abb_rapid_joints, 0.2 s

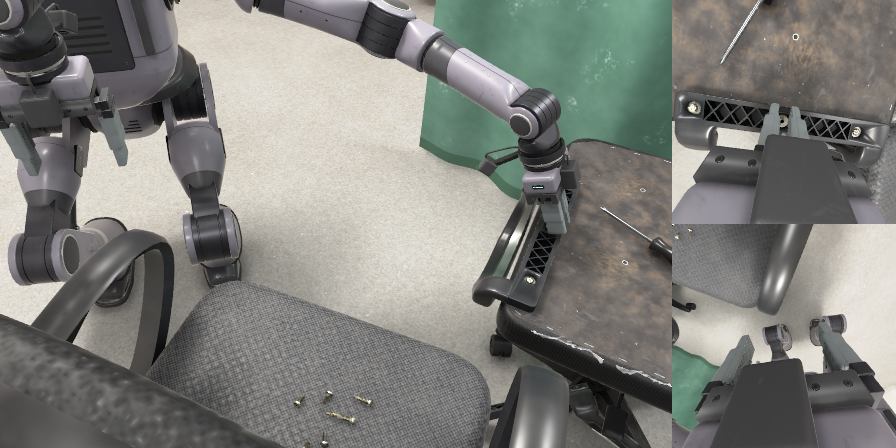R joints 108 -3 -87 75 -73 96 -100, 398 65 782, 0 0 -100, 0 -100 0, 94. L joints 29 69 -21 46 62 -59 20, 410 770 545, 29 34 -90, 78 -63 2, 16. Torso joints 80. Camera 974 285 1224, -67 12 -73, 18 98 0
T_ROB_R: MoveAbsJ [108.0,-3.4,-86.7,75.3,-73.1,96.4,-99.7], vmax, fine, tool0;
T_ROB_R: g_MoveTo 94.0;
T_ROB_L: MoveAbsJ [29.0,68.7,-21.0,46.1,62.1,-58.7,20.0], vmax, fine, tool0;
T_ROB_L: g_MoveTo 15.9;
Set_torso [79.7];

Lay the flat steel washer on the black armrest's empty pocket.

T_ROB_R: MoveAbsJ [108.0,-3.5,-86.7,75.3,-73.1,96.5,-99.7], vmax, fine, tool0;
T_ROB_L: MoveAbsJ [29.0,68.6,-21.0,46.0,62.1,-58.7,19.9], vmax, fine, tool0;
T_ROB_L: g_MoveTo 30.9;
